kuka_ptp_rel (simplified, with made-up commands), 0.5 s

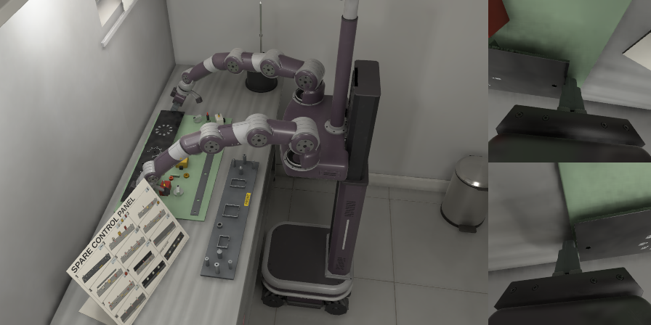R joints 14 83 3 40 14 28 -25, 707 -324 850, 46 0 -89, 0 100 0, 0. L joints 11 78 8 44 14 23 -22, 706 295 851, 48 0 -88, 0 100 0, 0. Torso joints 762. Base. Camera 28 1499 2309, 13 -71 -69, -99 -16 -3

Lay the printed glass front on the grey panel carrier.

R: PTP_REL {A1 -0.39, A2 -0.29, A3 0.20, A4 0.39, A5 -0.21, A6 -0.37, A7 0.50}
L: PTP_REL {A1 -0.43, A2 -0.49, A3 0.32, A4 0.55, A5 0.10, A6 -0.42, A7 0.35}
